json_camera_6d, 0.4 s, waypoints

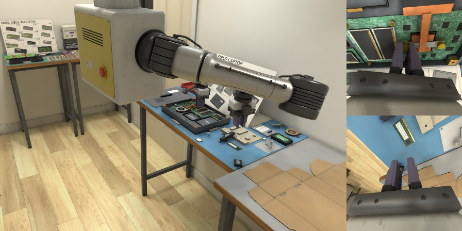R 269 31 1098, -3 90 44, 97 -7 23, 15. L 144 -58 1457, -3 90 44, -32 -42 85, 9. Base. Camera 624, 3 -90 -44
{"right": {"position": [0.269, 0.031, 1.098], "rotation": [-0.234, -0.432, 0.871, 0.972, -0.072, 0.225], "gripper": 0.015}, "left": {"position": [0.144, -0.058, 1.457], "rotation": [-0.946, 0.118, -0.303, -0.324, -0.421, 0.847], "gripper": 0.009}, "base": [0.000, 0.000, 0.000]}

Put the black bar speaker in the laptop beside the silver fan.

{"right": {"position": [0.268, 0.031, 1.098], "rotation": [-0.234, -0.432, 0.871, 0.972, -0.072, 0.225], "gripper": 0.015}, "left": {"position": [0.144, -0.068, 1.453], "rotation": [-0.946, 0.115, -0.305, -0.324, -0.421, 0.847], "gripper": 0.024}, "base": [0.000, 0.000, 0.000]}
